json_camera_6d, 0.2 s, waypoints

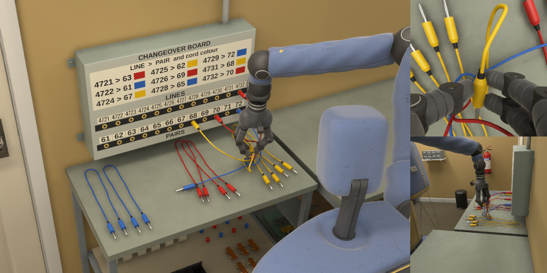R 161 42 1978, -3 77 64, -100 2 -8, 8, tips 0 -15 176, 15 15 178, -15 16 177. Base. Camera 1312, 3 -80 -60
{"arm": {"position": [0.161, 0.042, 1.978], "rotation": [0.072, 0.638, -0.767, -0.997, 0.020, -0.077], "gripper": 0.008, "thumb": [0.000, -0.015, 0.176], "index": [0.015, 0.015, 0.178], "middle": [-0.015, 0.016, 0.177]}, "base": [0.000, 0.000, 0.000]}

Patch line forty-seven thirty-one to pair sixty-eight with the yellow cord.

{"arm": {"position": [0.151, -0.012, 1.964], "rotation": [0.202, 0.627, -0.752, -0.979, 0.101, -0.179], "gripper": 0.000, "thumb": [0.000, 0.001, 0.169], "index": [0.015, 0.002, 0.173], "middle": [-0.015, 0.005, 0.173]}, "base": [0.000, 0.000, 0.000]}
